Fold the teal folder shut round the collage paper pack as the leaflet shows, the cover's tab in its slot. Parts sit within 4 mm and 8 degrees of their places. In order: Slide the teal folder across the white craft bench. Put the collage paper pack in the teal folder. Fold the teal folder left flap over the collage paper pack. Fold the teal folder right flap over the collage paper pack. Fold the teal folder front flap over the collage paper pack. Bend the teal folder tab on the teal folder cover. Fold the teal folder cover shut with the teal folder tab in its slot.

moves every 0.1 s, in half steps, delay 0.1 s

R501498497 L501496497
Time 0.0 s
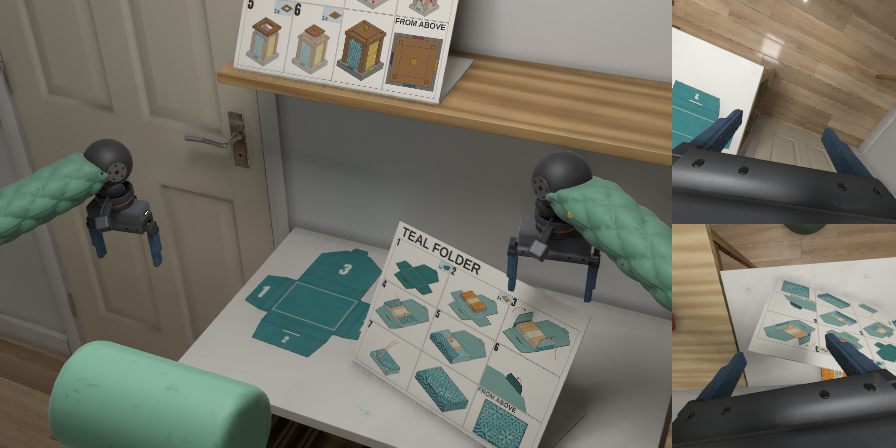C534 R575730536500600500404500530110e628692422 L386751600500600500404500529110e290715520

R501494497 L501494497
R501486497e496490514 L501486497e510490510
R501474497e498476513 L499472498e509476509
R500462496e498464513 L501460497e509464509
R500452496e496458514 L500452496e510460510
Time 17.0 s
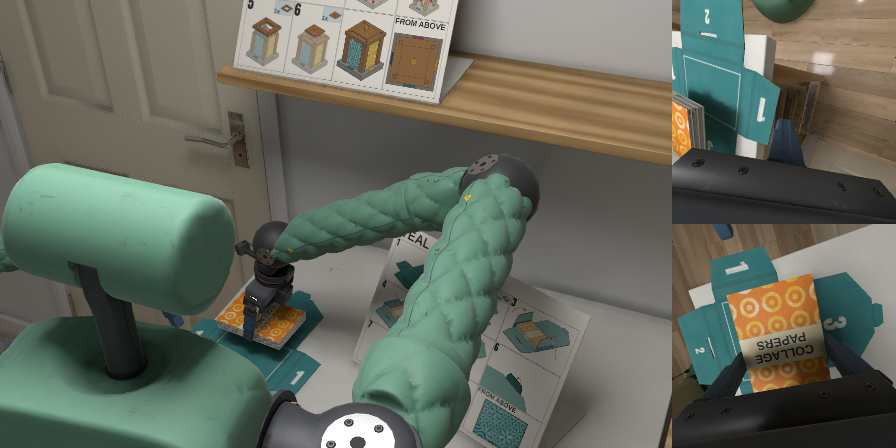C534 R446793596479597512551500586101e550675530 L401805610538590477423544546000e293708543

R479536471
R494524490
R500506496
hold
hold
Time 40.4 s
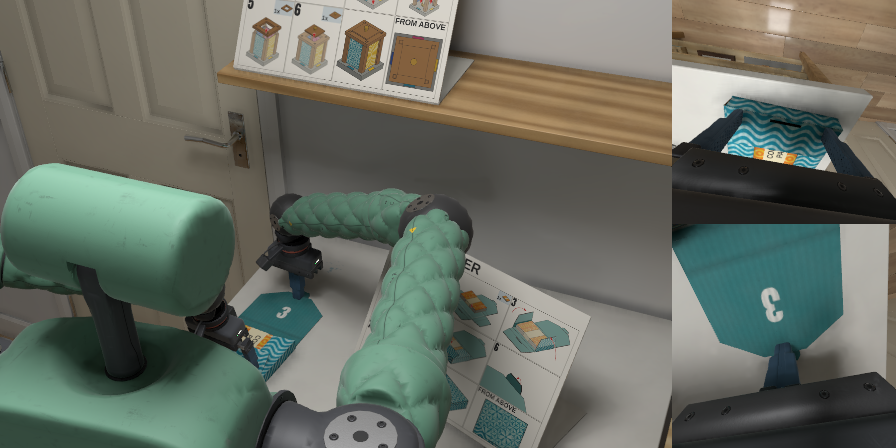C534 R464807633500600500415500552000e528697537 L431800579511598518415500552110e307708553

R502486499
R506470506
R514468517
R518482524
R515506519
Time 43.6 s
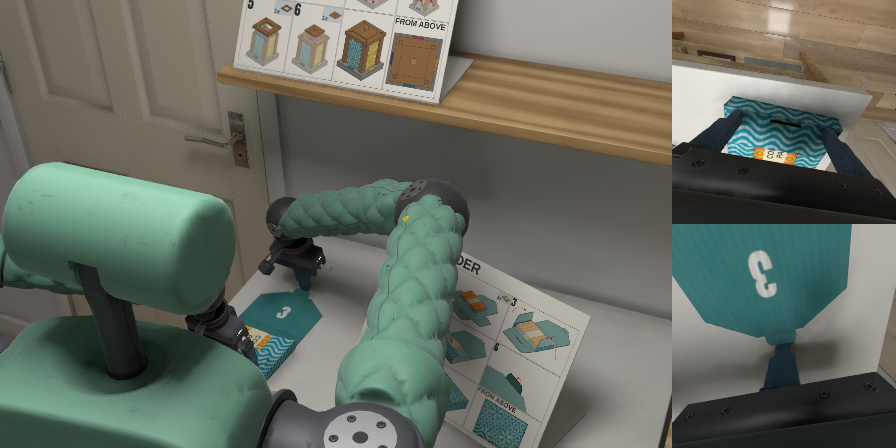C534 R468806639510598516414500552000e527691538 L431800579511598518414500552110e307708553

R494498490
hold
hold
hold
hold
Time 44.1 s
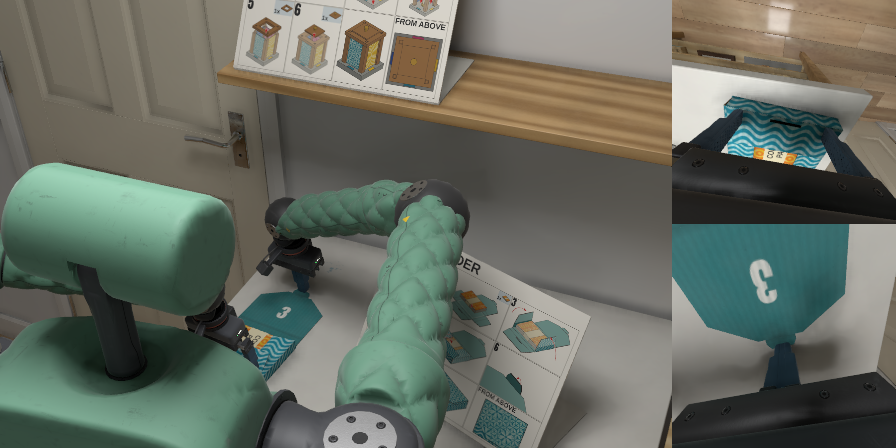C534 R466806638509598516414500552000e527691538 L431800579511598518414500552110e307708553

R508500507484500509500
R512500514474500515500
R509506509482500512500
R502506499
R496502489
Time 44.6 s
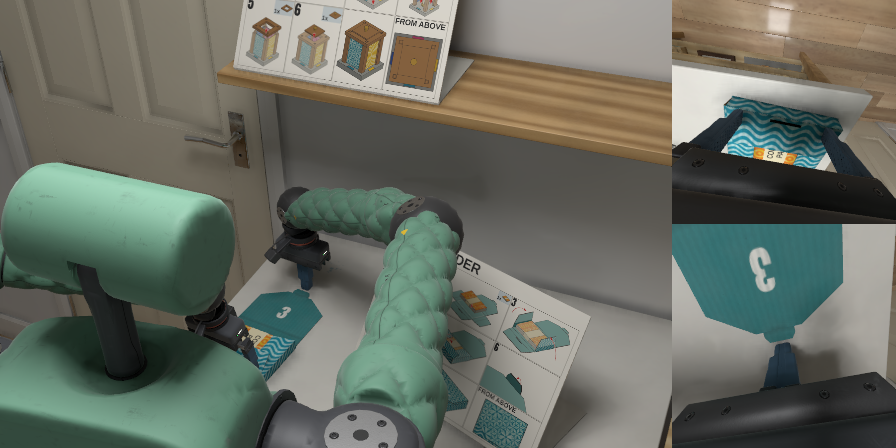C534 R468808641501600502414500552000e525699538 L431800579511598518414500552110e307708553

R491498484
R493498488
R494496490
R494494490
R494492490
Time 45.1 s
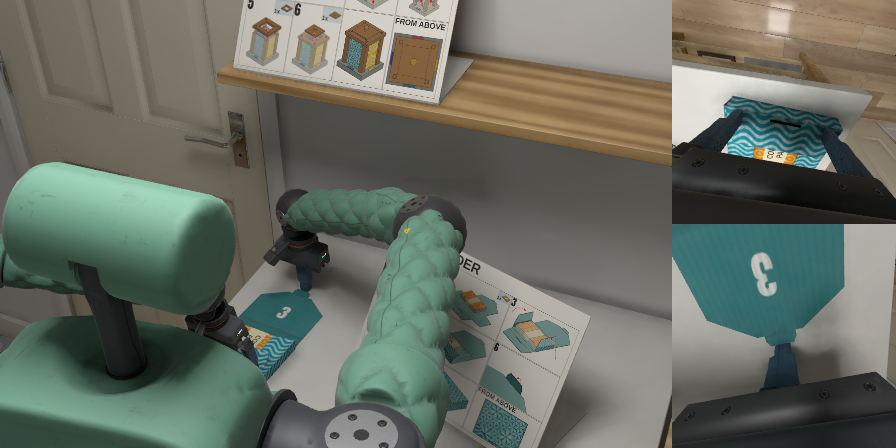C534 R468807639502600504415500552000e526698538 L431800579510598518415500552110e307708553

R494490490
R494490490
hold
hold
hold
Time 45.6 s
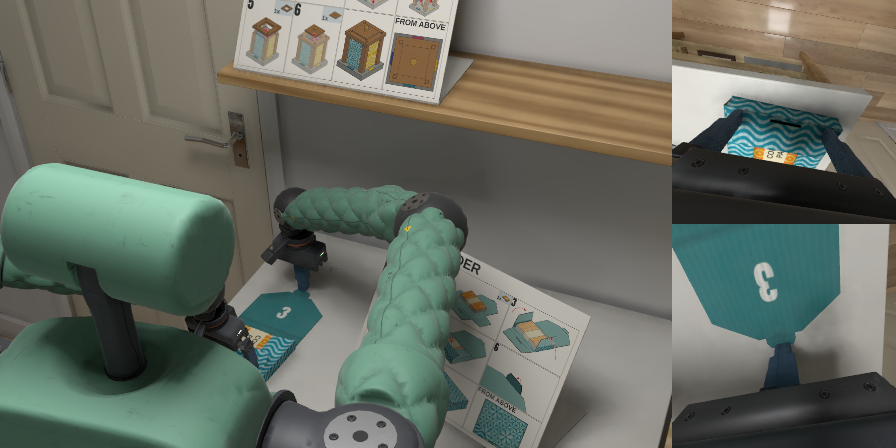C534 R467806638502600503414500552000e527697538 L431800579511598518415500552110e307708553

R508498507510500492500
R512500514518500488500
R507502508514500492500
R502504499
R498502492
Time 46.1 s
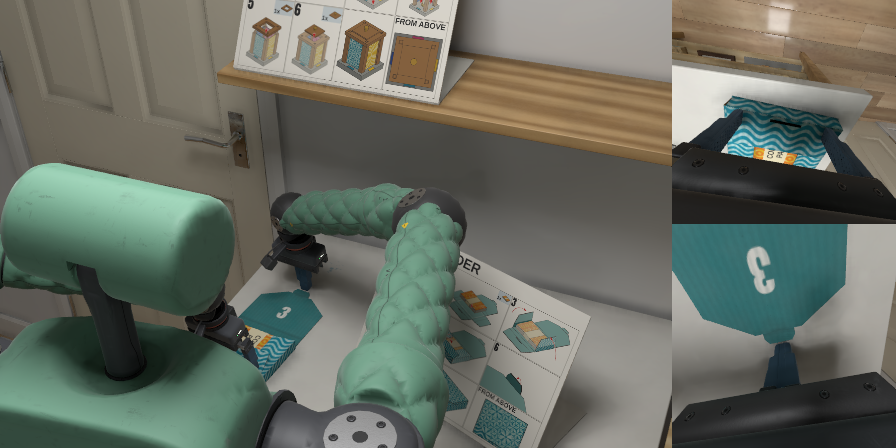C534 R468807640507599511414500552000e526695538 L431800579511598518415500552110e307708553

R496500489
R497496490
hold
hold
R498494492
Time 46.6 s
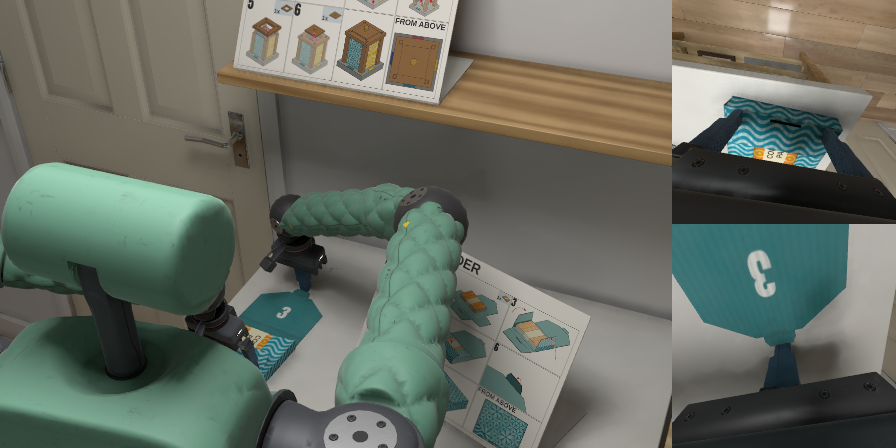C534 R467807640507599512414500552000e527694538 L431800579511598518415500552110e307708553

R499492494
hold
hold
hold
R498494492498500501500
R498492492495500503500
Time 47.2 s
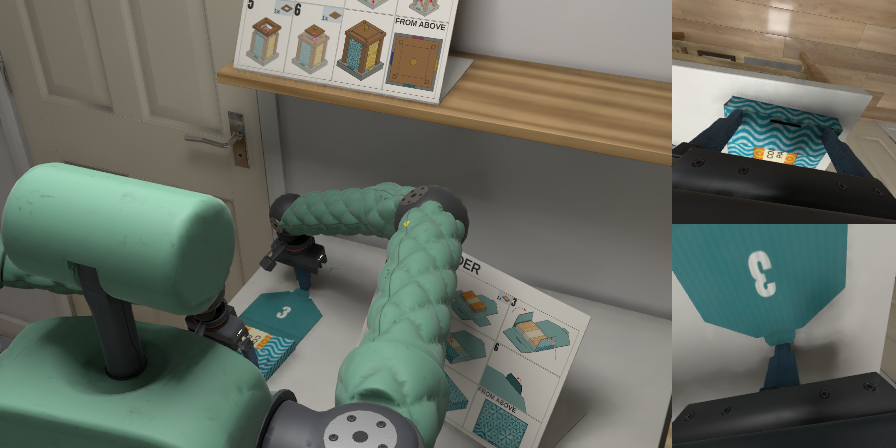C534 R467807640507599512414500552000e527694538 L431800579511598518415500552110e307708553

R497492490491500505500
R498492492490500506500
hold
hold
hold
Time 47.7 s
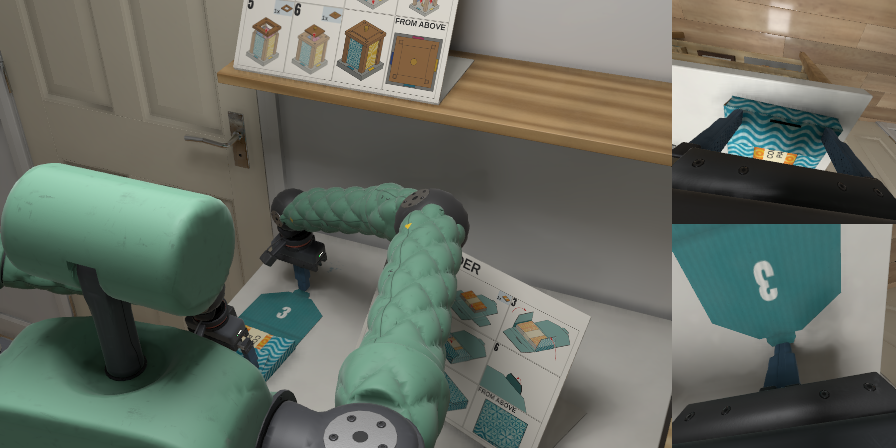C534 R467805638504600506414500552000e527695538 L431800579511598518415500552110e307708553

R508500507498500501500
R512506514497500502500
R508510507
R501508497
R498500492
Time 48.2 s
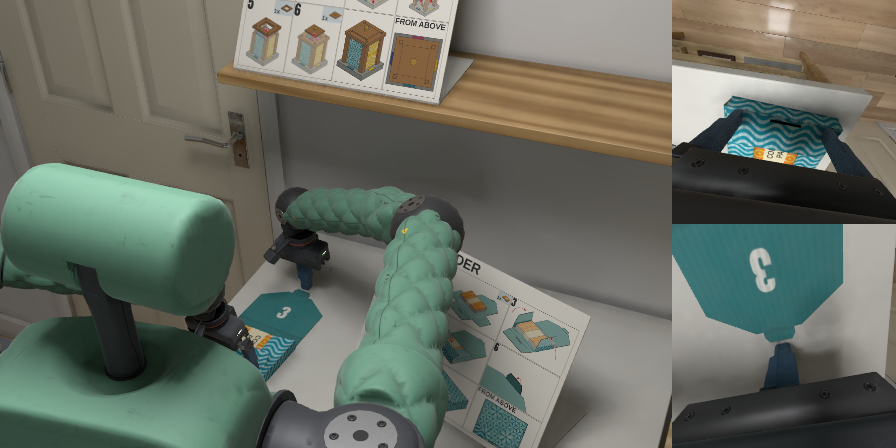C534 R468807640503600504414501552000e525699538 L431800579511598518415500552110e307708553

R496498489
R497496490
R498494492
R498484492497500504500
R498474492496500505500
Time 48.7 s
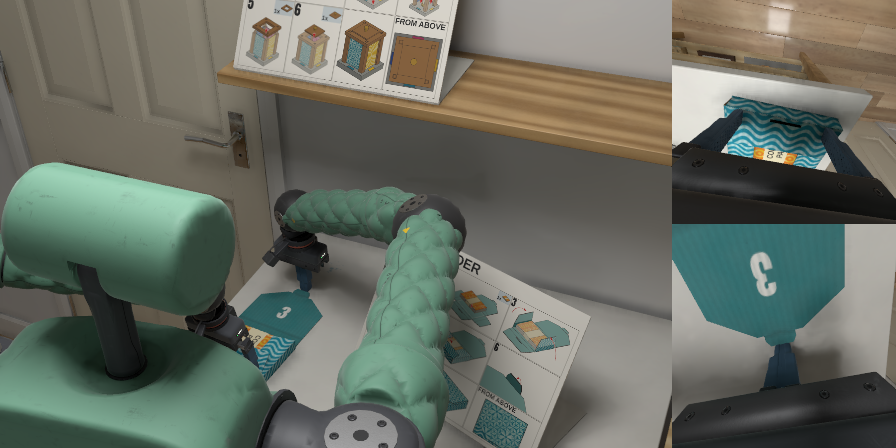C534 R468807639503600505414500552000e526698538 L431800579511598518415500552110e307708553

R497460490493500504500
R495446491493500504500
R491434484e494474506
R489426476498500501500
R483420466
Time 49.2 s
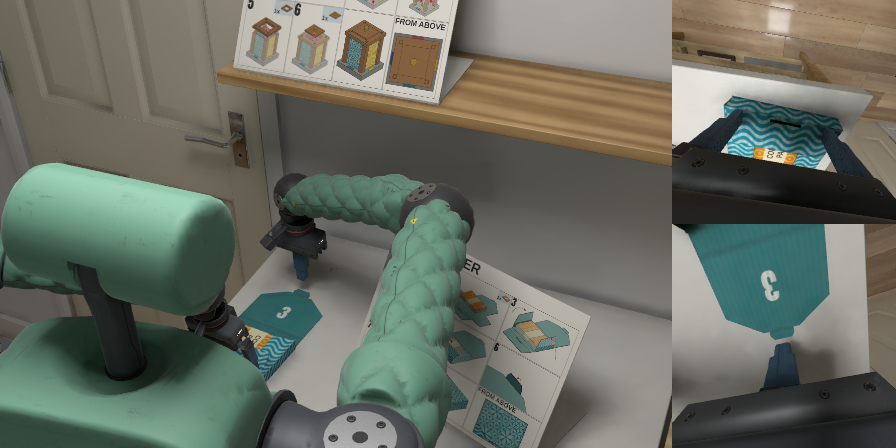C534 R466796637500600500414500552000e529691537 L431800579511598518415500552110e307708553

R482428464
R501474497
R522530536
R531572547
R527586540
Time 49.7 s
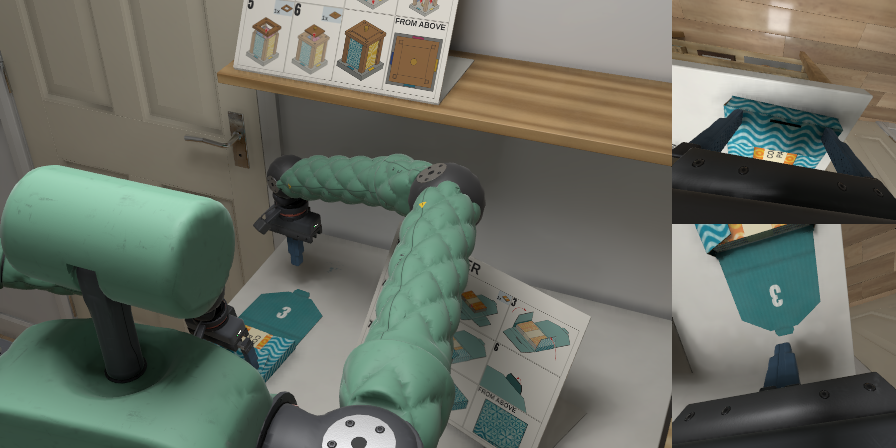C534 R465787636500600500414500552000e531685537 L431800579511598518415500552110e307708553

R517582523507500496500
R507568508514500492500
R504534500
R503512496505500497500
hold
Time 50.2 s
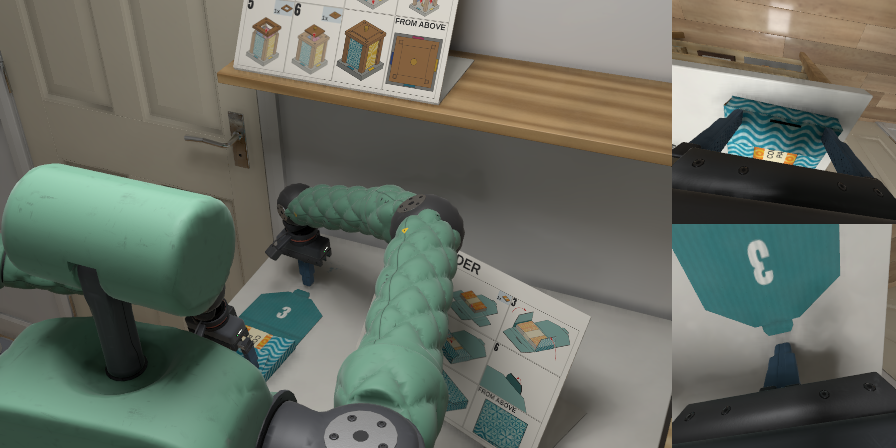C534 R469806642503600505414500552000e525698538 L431800579511598518415500552110e307708553

hold
hold
R497504490497500502500
R494510485493500504500
R493508483
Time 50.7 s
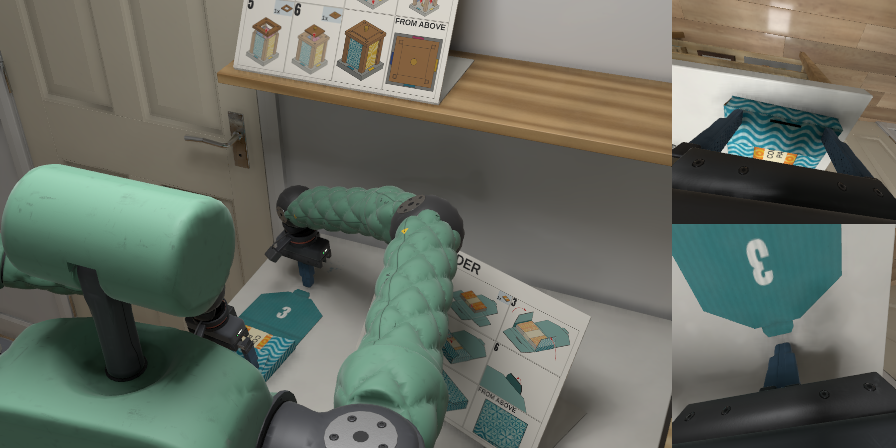C534 R469806642503600505415500552000e525699538 L431800579511598518415500552110e307708553

R494500485
R496498489
R498496492e480510502
R496484493
R495468491
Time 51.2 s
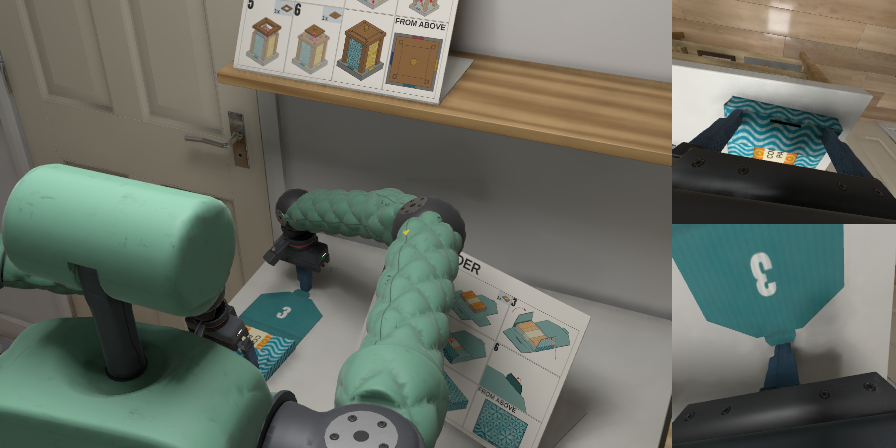C534 R468808640502600503415500552000e526698538 L431800579511598518415500552110e307708553

R494452490496498505500
R498444488494500506500
R493434483
R485426474
R480424463
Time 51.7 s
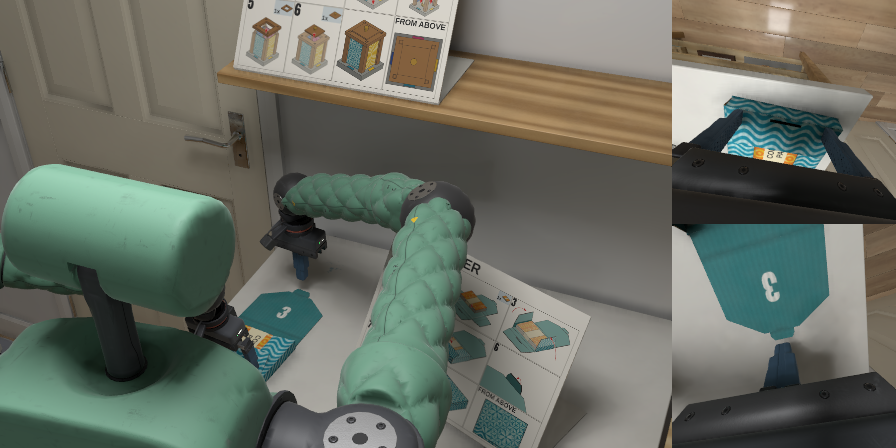C534 R466795637500600500415500552000e530690537 L431800579511598518415500552110e307708553

R478430460
R485458474
hold
R501498497
hold
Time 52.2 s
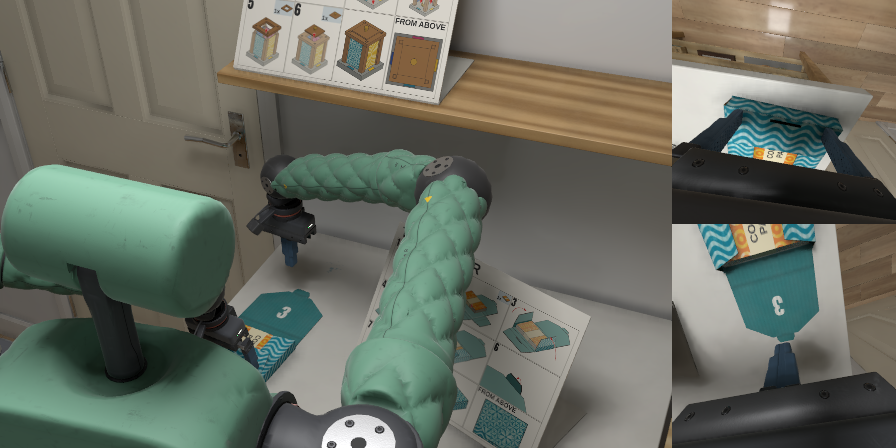C534 R462782630500600500415500552000e535680536 L431800579511598518415500552110e307708553

R503502498500500500540
R507524505500500500540e474534510
R513552516502500499540e466550510
R518574524503500498540
R519584526503500498523
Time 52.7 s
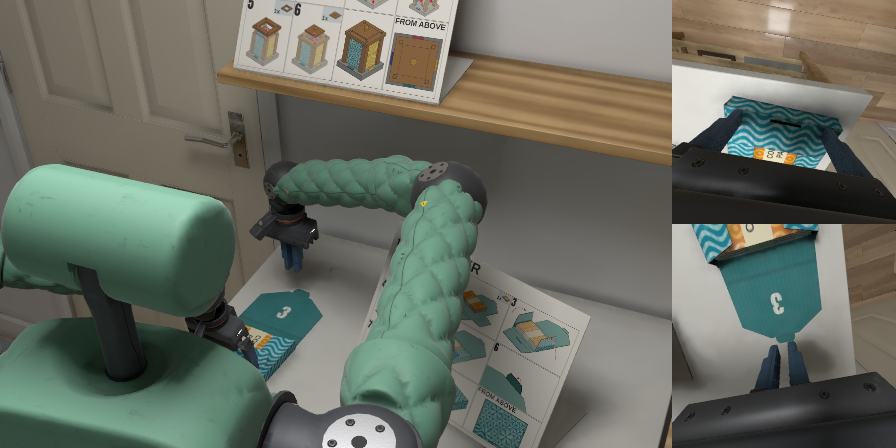C534 R463788632500600500415500552023e533684537 L431800579511598518415500552110e307708553

R517572523503498498500
R514556517
R506536506
R499520494
R496508484
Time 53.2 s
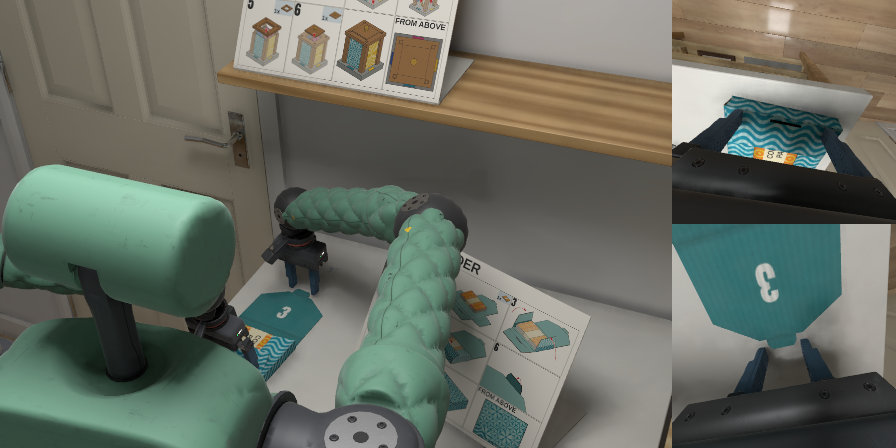C534 R466807638501600502414500551046e526698538 L431800579511598518415500552110e307708553

R492500482
hold
R495496491
R495488491500500500500
R494476490
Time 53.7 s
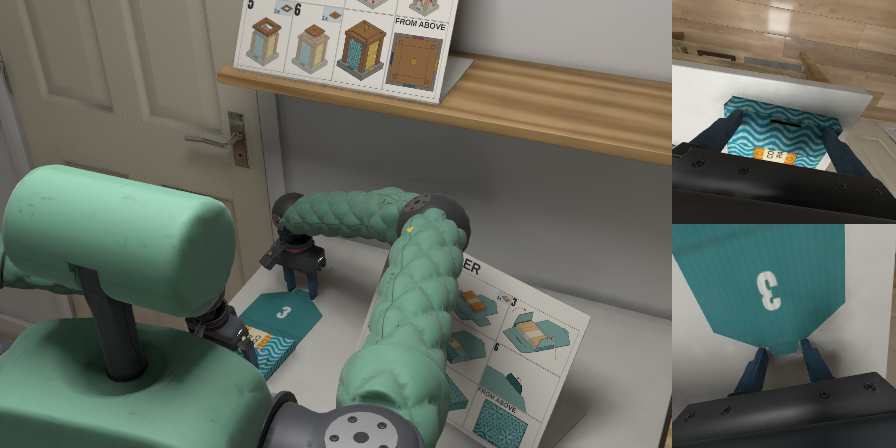C534 R466807636502600503414500551046e528697537 L431800579511598518415500552110e307708553

R493462488
R491450484
R487440477495500503500e498480501
R483434470491500505500e500476500
R477432463e504472500 Le508510502
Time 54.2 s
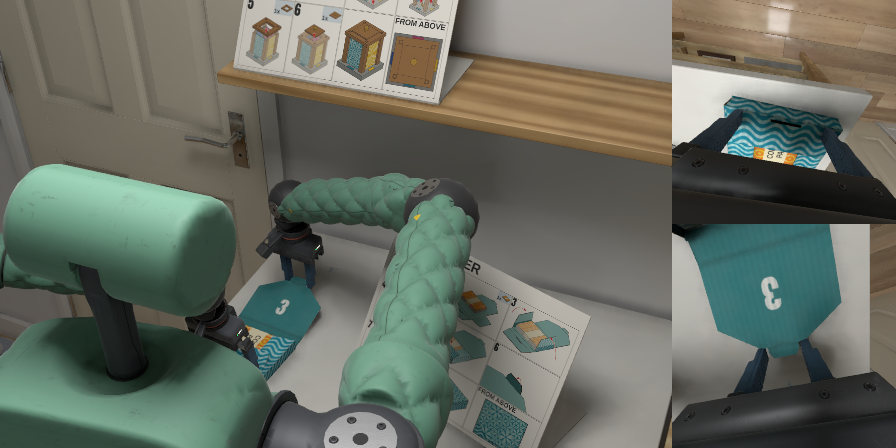C534 R465797634502600503414500552046e531689537 L431800579511598518415500552110e306708553

R472436454e506470499 Le505512502
R469442449e507468496
R472450449 Le510502506
R481470467
R493486488
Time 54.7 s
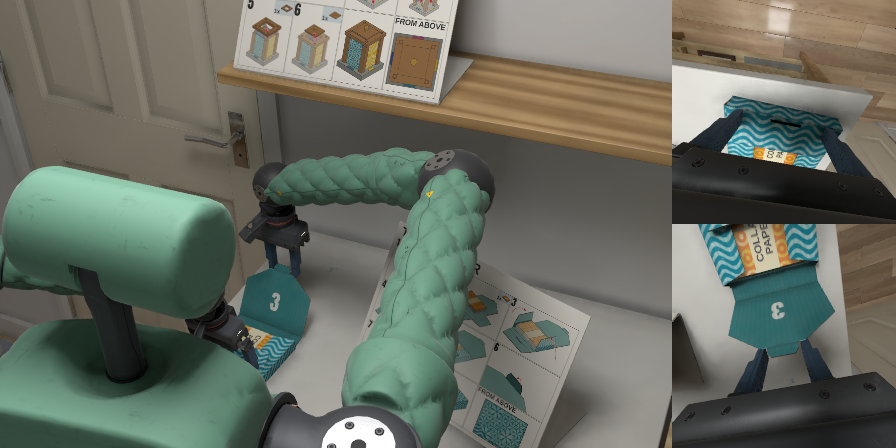C534 R458781623501600501414500552046e536676535 L431800579511598518415500552110e307708553

hold
hold
R501498497498500501489
hold
hold
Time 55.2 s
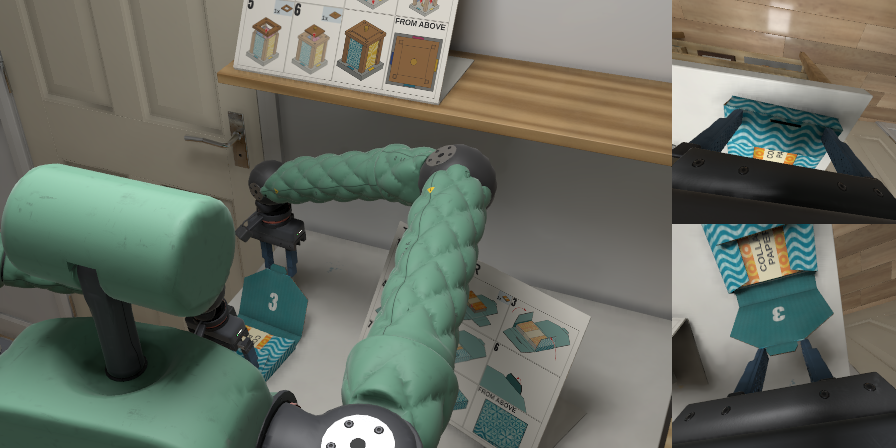C534 R457780622500600500414500552046e536675535 L431800579511598518415500552110e307708553

R504498500502500499500
R514510517509500495500
R525526536516500491500
R530542545523500487495
R529554543528500484500
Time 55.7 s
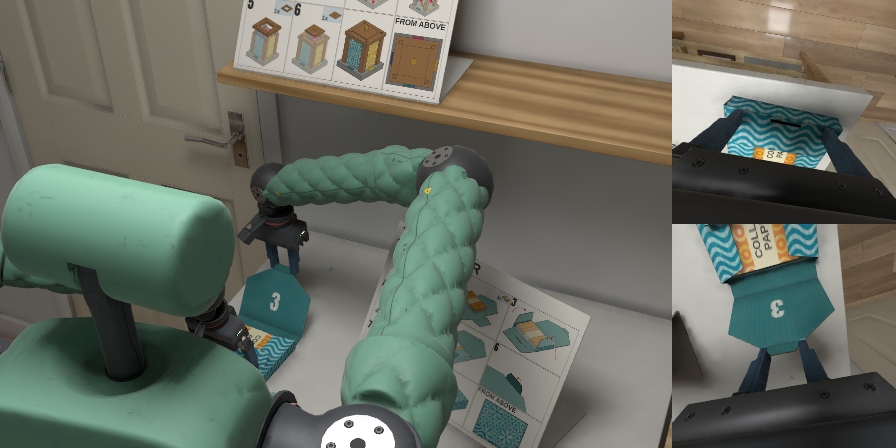C534 R459783626504600505414500552039e535676536 L431800579511598518414500552110e307708553

R525566536529500482500
R518570524527500483500
R512566514527500483500e468556509 Le505510502
R506558503527500483500e484574504
R503538496525500484500e493564499
